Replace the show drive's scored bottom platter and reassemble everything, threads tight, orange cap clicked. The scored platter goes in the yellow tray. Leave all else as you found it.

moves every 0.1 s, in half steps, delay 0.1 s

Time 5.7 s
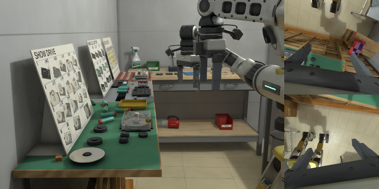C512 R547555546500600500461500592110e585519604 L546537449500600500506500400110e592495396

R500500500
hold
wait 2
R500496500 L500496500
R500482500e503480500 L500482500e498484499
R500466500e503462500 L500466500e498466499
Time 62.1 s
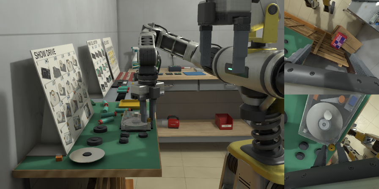C512 R502574483500600500584500554027e508502553 L536517388500600500526500404110e591485348

R500500500500430500500e499504502
R500500500500392500500
R500500500500384500500
R500500500500384500500
R500500500500384500500e498510503
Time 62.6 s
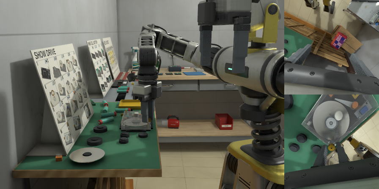C512 R502574483500600500547500588018e508504553 L536517388500600500526500404110e591485348

R500500500500384500500
R500500500500384500500e497510500
R500500500500384500500
R500500500500382500500e499508502
R500500500498382499500
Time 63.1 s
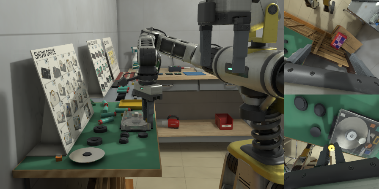C512 R502574483500600500442500581016e507507554 L536517388500600500526500404110e591485348

R500500500498384499500
R500500500500384500500e499504502
R500500500500384500500
R500500500500384500500
R500500500500382500500
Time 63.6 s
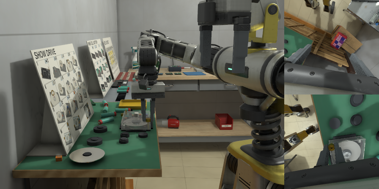C512 R502574483500600500401500484016e507509554 L536517388500600500526500404110e591485348

R500500500500382500500e499506502
R500500500500384500500
R500500500500384500500
R500500500498384499500e500506503
R500500500500384500500
